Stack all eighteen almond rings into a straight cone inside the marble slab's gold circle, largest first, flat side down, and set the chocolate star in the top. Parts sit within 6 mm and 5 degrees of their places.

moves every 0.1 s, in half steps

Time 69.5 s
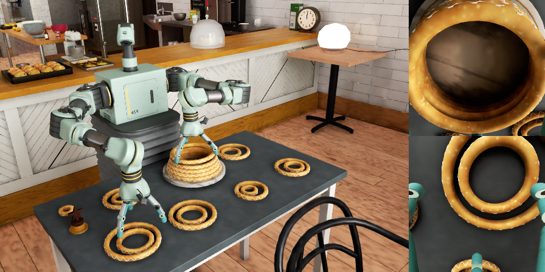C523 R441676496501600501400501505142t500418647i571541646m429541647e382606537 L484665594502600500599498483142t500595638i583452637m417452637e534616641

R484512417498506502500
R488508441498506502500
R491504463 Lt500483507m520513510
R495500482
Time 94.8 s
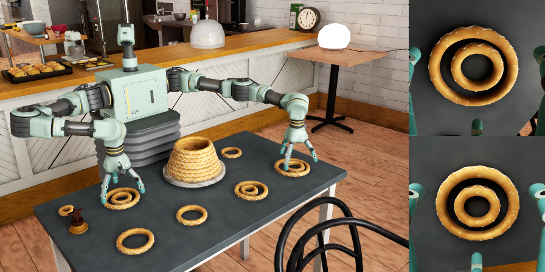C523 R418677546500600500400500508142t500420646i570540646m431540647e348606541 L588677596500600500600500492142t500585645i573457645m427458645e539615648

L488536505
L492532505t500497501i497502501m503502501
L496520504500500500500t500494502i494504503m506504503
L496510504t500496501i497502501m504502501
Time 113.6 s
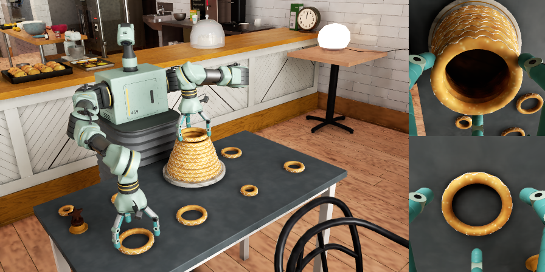C523 R441676484500600500400500509123t500430647i560534647m439535646e396609539 L484642594503600499597496475116t500566647i558467647m443469647e533598641

hold
hold
R498514506 L500500502
R498528506t500502500m501499500 L500502500t500490501i487508501m513507501
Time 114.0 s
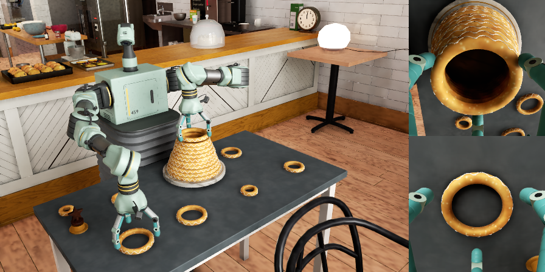C523 R441678485500600500400500509123t500430647i560534647m439535646e396609539 L485642594503600499597496475116t500566647i558468647m443469647e533598641

R498536504t500501500i499500500 L500504500t500497501i496503501m505502501
R498528504t500503500i497499500m503498500 Lt500501500i501500500m499500500
R498518506t500504501i496498501m505497501 L500500502t500502500i502499500m498499500
R498508506t500502500i498499500m503498500 Lt500503500i502498500m497499500
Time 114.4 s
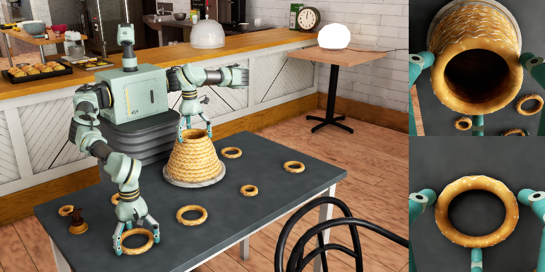C523 R441683484500600500400500509116t500434647i557533647m443533647e396613539 L485643594504600499597496475121t500569647i560467647m441467647e533599641

Rt500503500i497498500m504498500 Lt500504500i503498500m497498500
R498500504m504498499 Lt500507500i506495500m494495500
Rt500502500i497498499m504498500 Li504497500
Rt500498499m499500500 Li502498500
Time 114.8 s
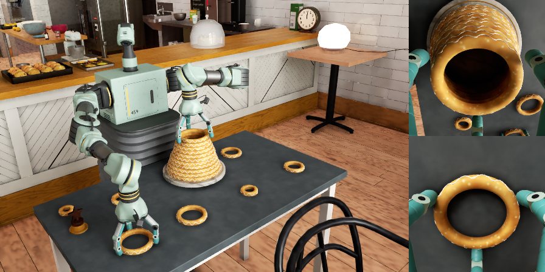C523 R441684484500600500400500509112t500435647i555532646m445532646e397613539 L485643594503600499597496475136t500577647i566463647m434463647e533599641

R498498506t500502500i497498500m505497501
Rt500508501i490494501m512493501
Rt500514501i483490501m520489500
R498496506t500514501i481490501m520488500 L500496504
R498486506 L500488504
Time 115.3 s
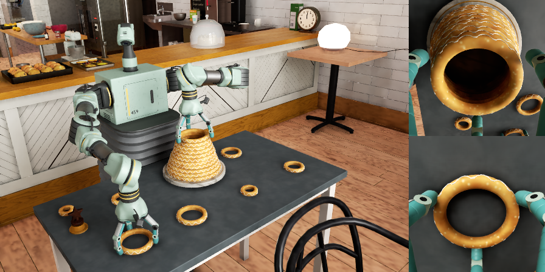C523 R441684485500600500400500509108t500437647i554530647m448530647e396613539 L485643594503600499597496475136t500577647i566462647m434462647e533599641

R500474506 L500474504
R503454512t500514500m519490499 L507460510500500502500
R506440522i483491500 L515450519
R513432543 L533456538
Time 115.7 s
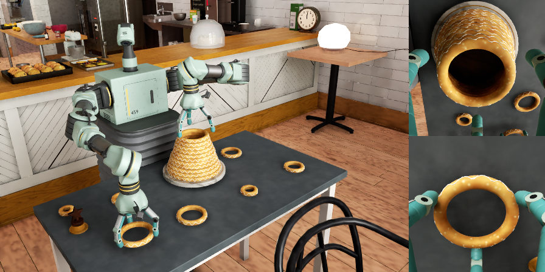C523 R442676486500600500400500509107t500438647i553531647m448530647e395609539 L486636595503600499597497475136t500577647i566462647m434462647e533595643

R523432567 L548466553t500496500i497502500m504502500
R530436588 L563482572t500488500i490505500m510506500
R537438600 L574490581i490505500m510505500
R540440607 L576500581t500492499i491505499m509505499
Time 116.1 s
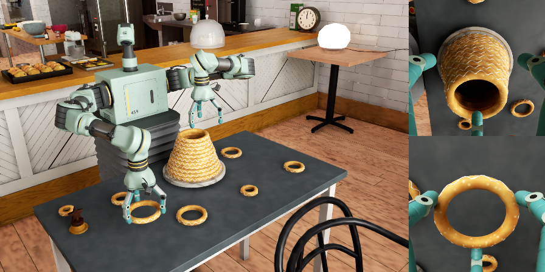C523 R447665501500600500400500509107t500438647i553531647m448530647e388600538 L498633608502600499597497475115t500565647i556467647m444468647e541592656

R540440609 L570506575502500502500t500495500i497502500m504502500
R540442609 L563514568t500496500i497502500m503502500
R538442608 L557522562t500502501i494503501m506503501
R540442607 L554534558t500502500i498501500m501501500
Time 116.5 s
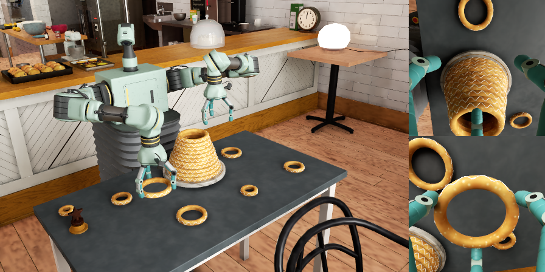C523 R455655521500600500400500509107t500438647i553531647m448530647e387592540 L510636619501600500597498475105t500563647i551470647m449471647e547595673

R540444607 L552546554500500500500t500500499i498501500m503501500
R540444607 L546556551t500491500i491505500m508505500
R540442607 L539564545t500497500i499501500m501501500
R540444609 L535576540500500500500i503498500m496498500
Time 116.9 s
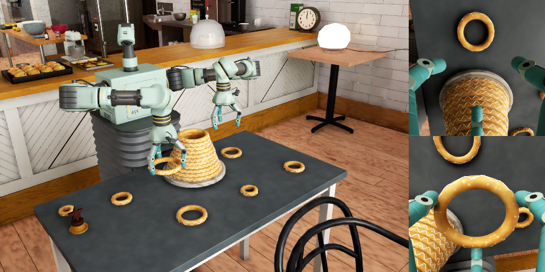C523 R463645540500600500400500509107t500438647i553531647m448530647e391586542 L518647628501600500597499475096t500559647i547473647m453473647e551602687

R540446607 L533590538
R540450609 L533600536500500502500
R540452609 L528604532
R540458611 L520594525
